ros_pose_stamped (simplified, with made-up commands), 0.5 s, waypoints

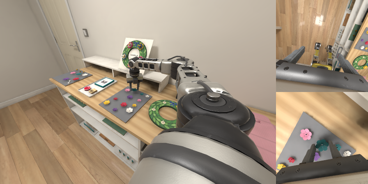R 453 -562 50, 8 -7 -99, -69 -72 -1, 43. L 390 106 395, 0 0 -100, 0 -100 0, 110. Base. Head -56 35. Camera 89 -73 446, 46 -68 -57, -83 -56 0
right_pose: {position: {x: 0.4527, y: -0.5617, z: 0.0502}, orientation: {x: 0.926, y: -0.374, z: 0.051, w: 0.016}}
right_gripper: {position: 0.0433}
left_pose: {position: {x: 0.3897, y: 0.1061, z: 0.3947}, orientation: {x: 1.000, y: 0.000, z: 0.000, w: 0.001}}
left_gripper: {position: 0.1100}
base: {forward: 0.0000, left: 0.0000, turn_left: 0.000}
head: {pan: -0.977, tilt: 0.612}

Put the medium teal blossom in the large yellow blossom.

right_pose: {position: {x: 0.2573, y: -0.5752, z: 0.0798}, orientation: {x: 0.812, y: -0.581, z: 0.040, w: 0.027}}
right_gripper: {position: 0.0408}
left_pose: {position: {x: 0.3894, y: 0.1060, z: 0.3947}, orientation: {x: 1.000, y: 0.000, z: 0.000, w: 0.001}}
base: {forward: 0.0002, left: 0.0000, turn_left: 0.000}
head: {pan: -0.976, tilt: 0.612}
